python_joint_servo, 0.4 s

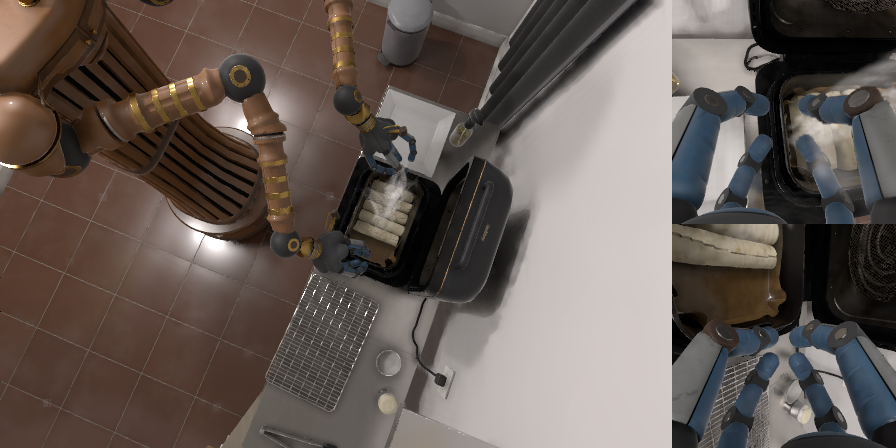R joints -49 93 114 110 149 63 136, 829 -183 194, 72 18 -67, 57 -71 42, 24, tips 0 -22 179, 22 0 178, 0 22 178, -22 0 178. L joints 48 79 -101 109 -148 56 31, 838 146 206, 73 -17 -67, 40 -68 61, 49, tips 0 35 179, 34 0 179, 0 -35 179, -35 0 179. Torso joints 454. Camera 797 -289 1411, -6 14 -99, 93 37 -1
right.servo_j([-0.858, 1.626, 1.998, 1.912, 2.603, 1.102, 2.377])
right.gripper.move(0.024)
right.move_thumb(0.000, -0.022, 0.179)
right.move_index(0.022, 0.000, 0.178)
right.move_middle(0.000, 0.022, 0.178)
right.move_ring(-0.022, 0.000, 0.178)
left.servo_j([0.833, 1.380, -1.770, 1.897, -2.581, 0.972, 0.542])
left.gripper.move(0.049)
left.move_thumb(0.000, 0.035, 0.179)
left.move_index(0.034, 0.000, 0.179)
left.move_middle(0.000, -0.035, 0.179)
left.move_ring(-0.035, 0.000, 0.179)
torso.move(0.454)

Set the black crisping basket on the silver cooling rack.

right.servo_j([-0.852, 1.617, 2.004, 1.897, 2.612, 1.094, 2.377])
right.move_index(0.022, 0.000, 0.179)
right.move_middle(0.000, 0.022, 0.179)
right.move_ring(-0.022, 0.000, 0.179)
left.servo_j([0.837, 1.366, -1.798, 1.884, -2.597, 0.943, 0.546])
left.move_thumb(0.000, 0.034, 0.179)
left.move_index(0.035, 0.000, 0.179)
left.move_middle(0.000, -0.035, 0.178)
